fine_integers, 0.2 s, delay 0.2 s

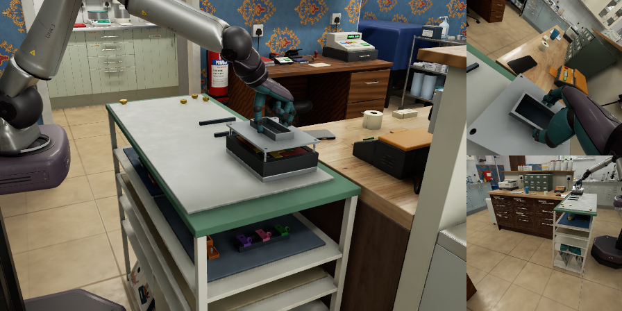R 652 -169 968, 0 0 -100, 99 10 0, 48, tips 15 16 124, 23 78 125, 6 78 125, -10 43 56, -22 42 51. Base. Camera 236 -1030 1294, 32 86 -40, 94 -34 2
65173,-16896,96758,21050,23303,0,4784,1481,1552,12445,2350,7826,12540,586,7846,12543,-965,4276,5590,-2175,4170,5092,0,0,0

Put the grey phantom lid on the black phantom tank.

65216,-16644,96297,21049,23300,126,3272,1692,4389,11744,2254,6278,12241,581,6396,12144,-975,4299,5575,-2109,4089,5165,-5,13,-1
